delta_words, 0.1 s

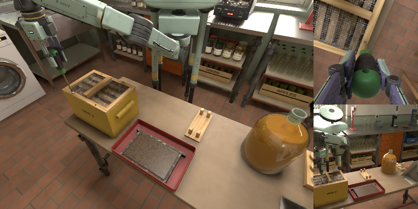R -396 314 569, 0 100 0, -19 0 -98, 31. Base. Camera 686, -1 71 71, 100 1 0

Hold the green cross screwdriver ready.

R up 1 away 1 ccw 28 close 16 B500500500
